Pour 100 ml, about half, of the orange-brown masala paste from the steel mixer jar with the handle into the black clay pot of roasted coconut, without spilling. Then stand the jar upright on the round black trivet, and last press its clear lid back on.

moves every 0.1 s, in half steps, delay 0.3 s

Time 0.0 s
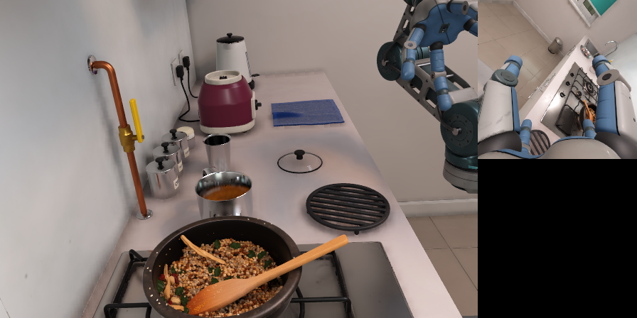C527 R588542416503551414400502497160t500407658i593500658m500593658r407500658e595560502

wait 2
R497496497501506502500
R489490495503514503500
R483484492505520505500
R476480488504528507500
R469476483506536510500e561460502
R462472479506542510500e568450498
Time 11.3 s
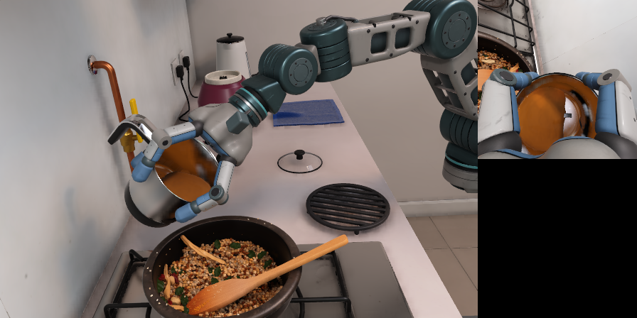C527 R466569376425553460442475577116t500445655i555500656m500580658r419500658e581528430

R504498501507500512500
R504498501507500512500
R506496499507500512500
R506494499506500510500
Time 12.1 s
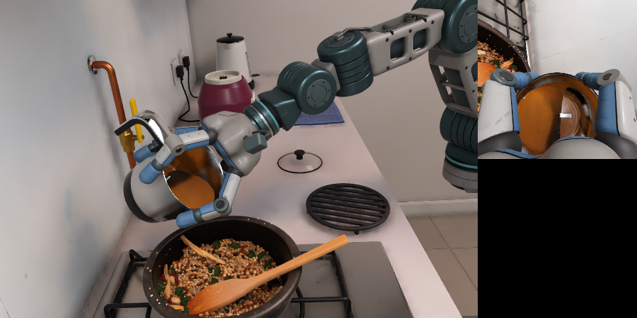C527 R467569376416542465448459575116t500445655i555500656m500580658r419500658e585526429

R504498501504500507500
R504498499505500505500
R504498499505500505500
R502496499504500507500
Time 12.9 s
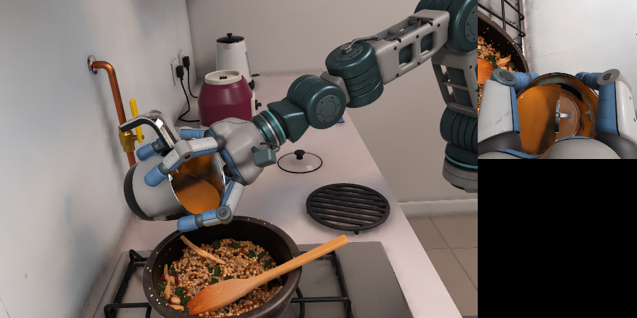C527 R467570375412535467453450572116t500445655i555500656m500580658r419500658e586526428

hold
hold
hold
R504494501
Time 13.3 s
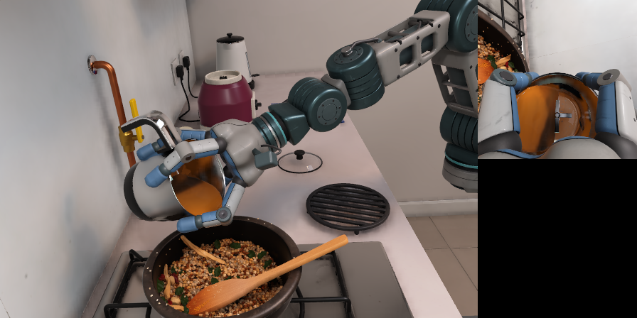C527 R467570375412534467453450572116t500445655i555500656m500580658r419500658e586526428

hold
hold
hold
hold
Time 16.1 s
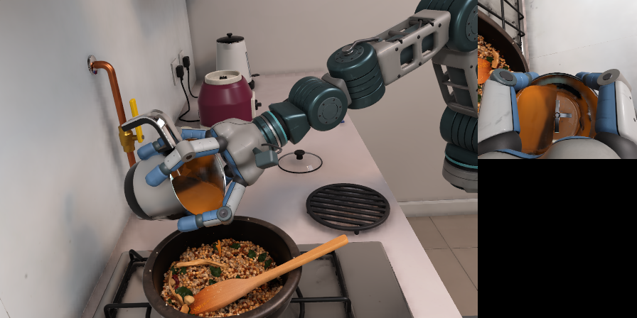C527 R468570375412534467453450572116t500445655i555500656m500580658r419500658e587526428

hold
hold
hold
hold
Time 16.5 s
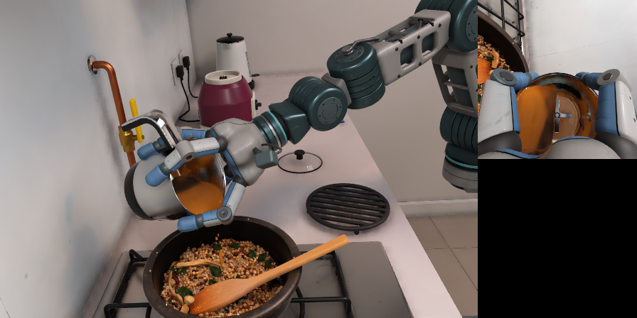C527 R468570375412534467453450572116t500445655i555500656m500580658r419500658e587526428

hold
hold
hold
hold
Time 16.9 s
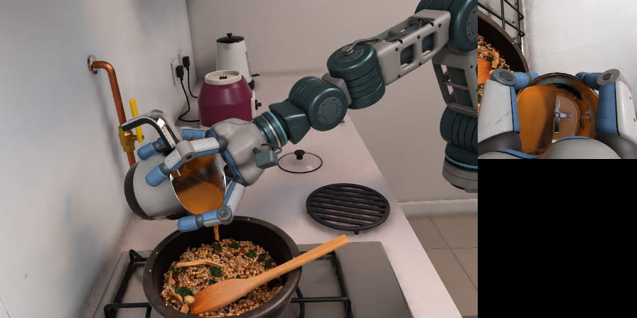C527 R468570375412534467453450572116t500445655i555500656m500580658r419500658e587526428

hold
hold
hold
hold
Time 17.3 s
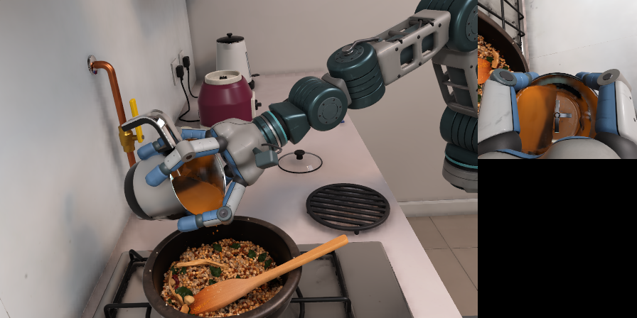C527 R468570375412534467453450572116t500445655i555500656m500580658r419500658e587526428

hold
hold
R502498500503500505500
R504498501504500507500
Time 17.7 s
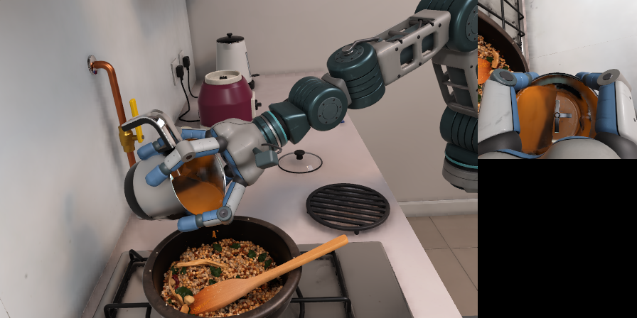C527 R468570375412534467453450572116t500445655i555500656m500580658r419500658e587526428

R504500499506500512500e501504502
R507500497507500514500
R506500499509500514500
R507500497509500514500
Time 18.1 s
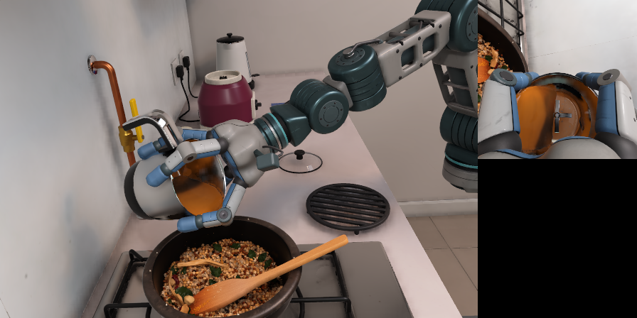C527 R468570375411532467455447572116t500445655i555500656m500580658r419500658e587526428

R507500497507500514500
R507498497507500512500
R507498497506500510500
R507498497504500509500
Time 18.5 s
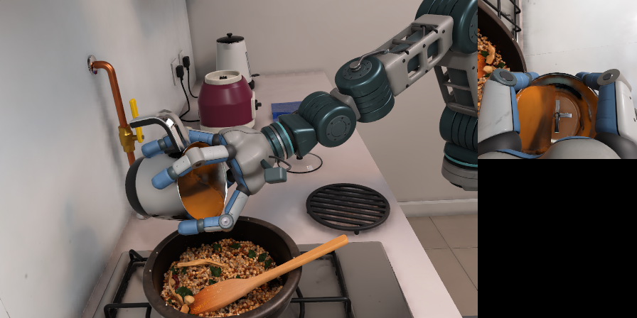C527 R469570375408523469461439569116t500445655i555500656m500580658r419500658e587527427

hold
hold
R502496500502500500500
hold
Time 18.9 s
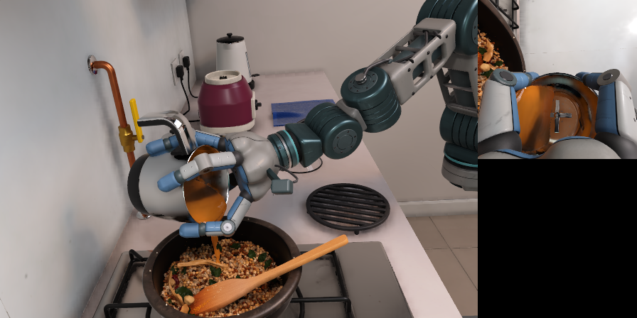C527 R470570374406518469466434567116t500445655i555500656m500580658r419500658e587527426

hold
hold
R500496500
hold
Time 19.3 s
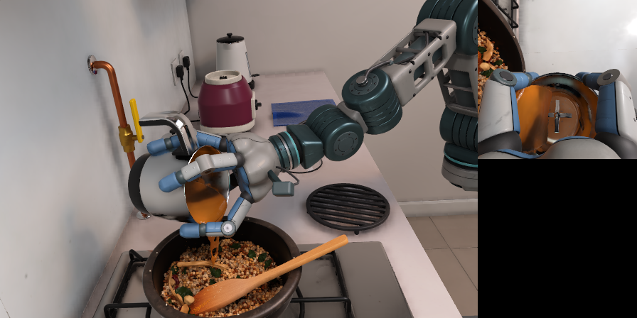C527 R470570374406518469466434566116t500445655i555500656m500580658r419500658e587527426

hold
hold
hold
hold
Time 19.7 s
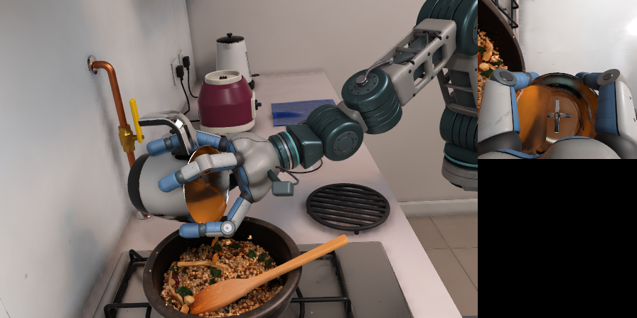C527 R470570374406518469466434566116t500445655i555500656m500580658r419500658e587527426

hold
R502498500501500502500
hold
R502498500501500502500
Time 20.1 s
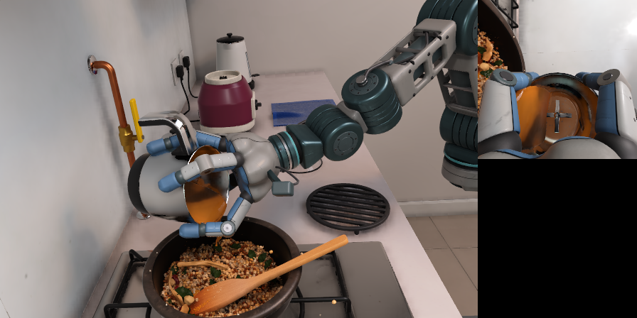C527 R470570374406518469466434566116t500445655i555500656m500580658r419500658e587527426

hold
hold
hold
hold
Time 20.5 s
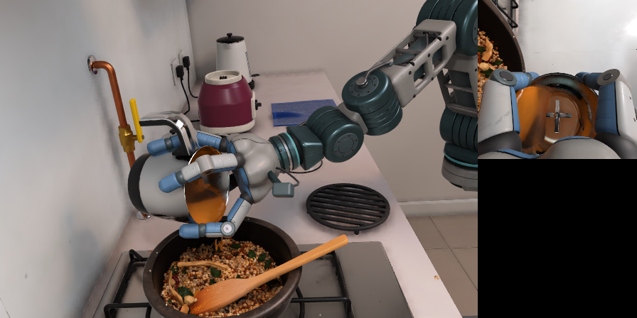C527 R470570374406516469467433566116t500445655i555500656m500580658r419500658e587527425

hold
hold
hold
R500496502499500494500
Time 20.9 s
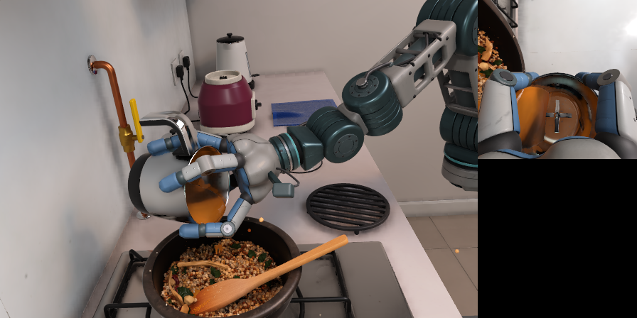C527 R470570374406516469467433566116t500445655i555500656m500580658r419500658e587527425

R495494503495500486500
R495492505492500484500
R495494505492500482500
R493492504491500477500
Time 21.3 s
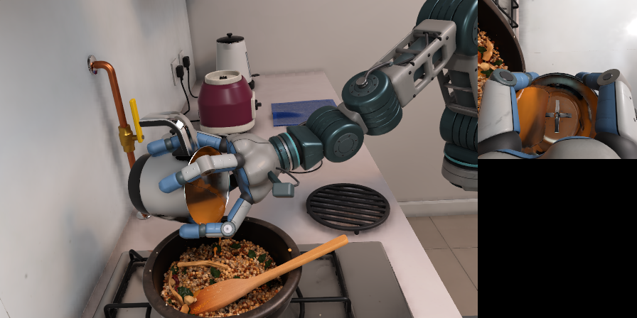C527 R469570374407520469464435567116t500445655i555500656m500580658r419500658e587527426

R493492504489500475500
R492490506489500477500
R493490504489500477500
R495492503491500477500
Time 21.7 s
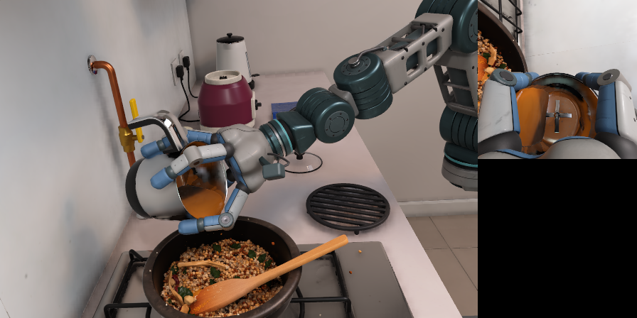C527 R468570375411532467455447572116t500445655i555500656m500580658r419500658e587526428

R497494503492500480500
R497494503492500484500
R497494503493500488500
R500496502497500493500
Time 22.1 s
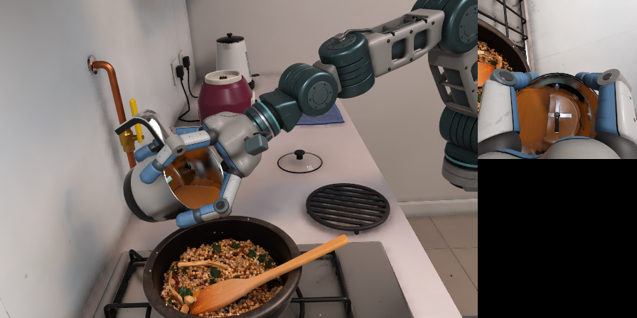C527 R467569376418545464447462576116t500445655i555500656m500580658r419500658e584527430

hold
hold
hold
hold
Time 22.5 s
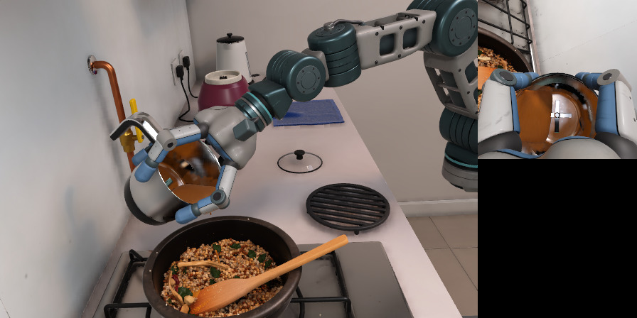C527 R466569376422550462444470577116t500445655i555500656m500580658r419500658e583528430

hold
hold
hold
hold
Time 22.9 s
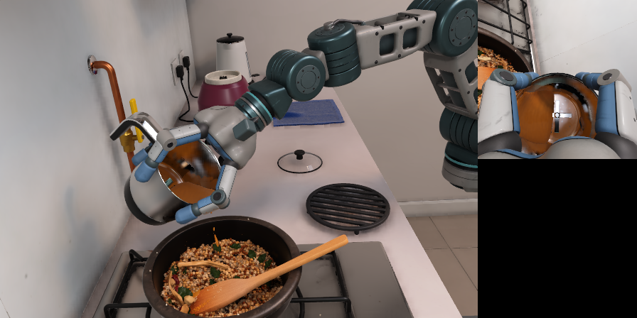C527 R466569376422550462444470577116t500445655i555500656m500580658r419500658e583528430

hold
hold
hold
hold
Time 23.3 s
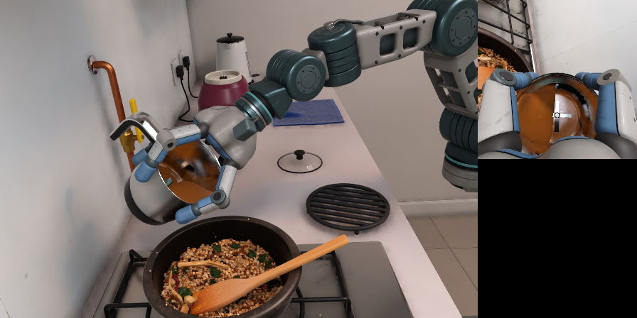C527 R466569376422550462444470577116t500445655i555500656m500580658r419500658e583528430

hold
hold
hold
hold
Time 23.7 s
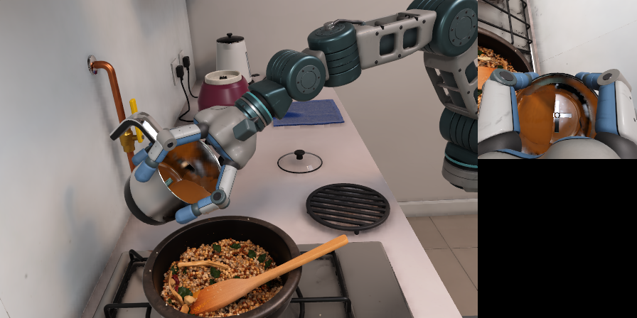C527 R466569376422550462444470577116t500445655i555500656m500580658r419500658e583528430

hold
hold
hold
hold
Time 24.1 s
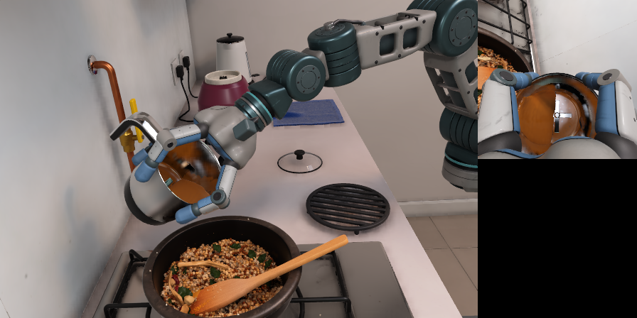C527 R466569376422550462444470577116t500445655i555500656m500580658r419500658e583528430

hold
hold
hold
hold
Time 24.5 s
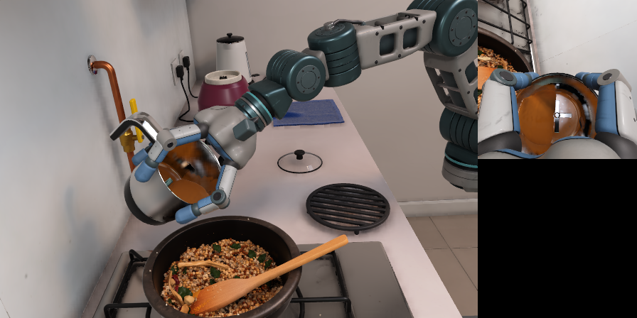C527 R466569376422550462444470577116t500445655i555500656m500580658r419500658e583528430

hold
hold
hold
hold
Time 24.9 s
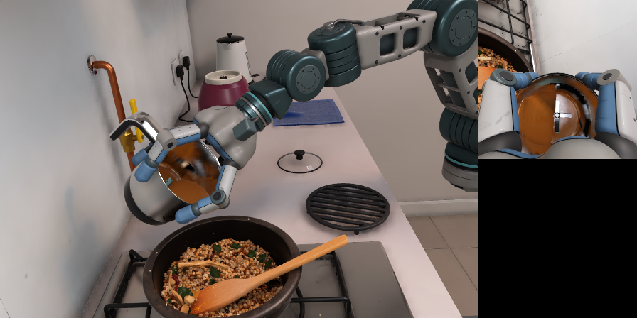C527 R466569376422550462444470577116t500445655i555500656m500580658r419500658e583528430

hold
hold
hold
hold
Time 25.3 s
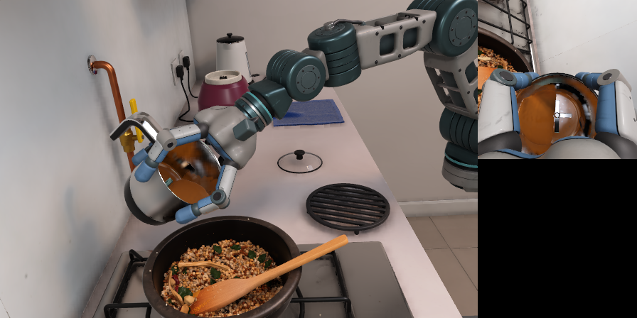C527 R466569376422550462444470577116t500445655i555500656m500580658r419500658e583528430

hold
hold
hold
hold
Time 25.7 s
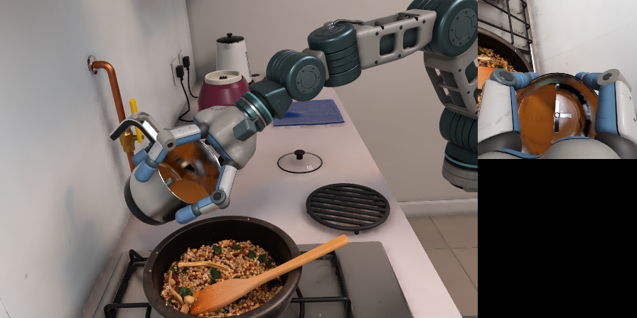C527 R466569376422550462444470577116t500445655i555500656m500580658r419500658e583528430

hold
hold
hold
hold
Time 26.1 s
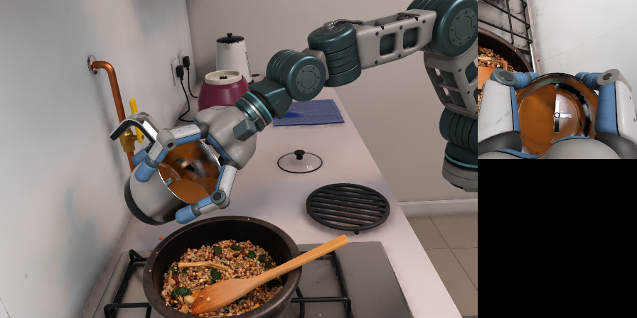C527 R466569376422550462444470577116t500445655i555500656m500580658r419500658e583528430

hold
hold
hold
hold
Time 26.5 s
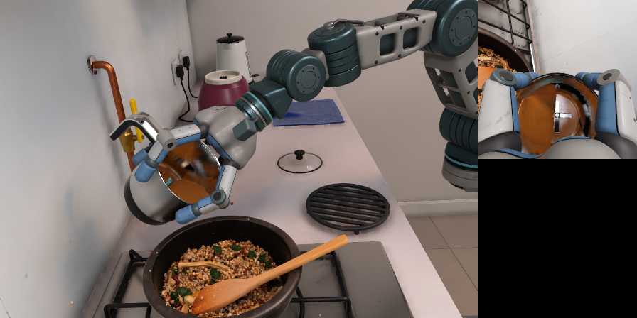C527 R466569376422550462444470577116t500445655i555500656m500580658r419500658e583528430

hold
hold
hold
hold
